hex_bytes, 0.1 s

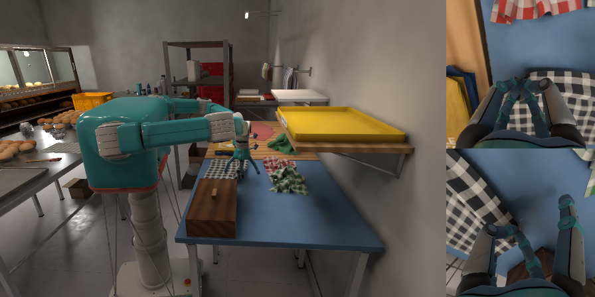R 78 507 953, 0 100 0, -15 0 -99, 0, tips 0 -16 121, 79 0 121, 0 -6 121, -75 0 122. L 105 518 1157, 23 97 -2, 58 -16 -80, 3, tips 0 9 121, 6 0 123, 0 -8 123, -8 0 123. Base. Camera 567, -1 38 93, 100 2 0

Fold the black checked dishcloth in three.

8607F78307FE7F97EFFFF80080080080080080080080080080080080083082482E83C7B07F3FFF800800800800800800800800800800800800800800800
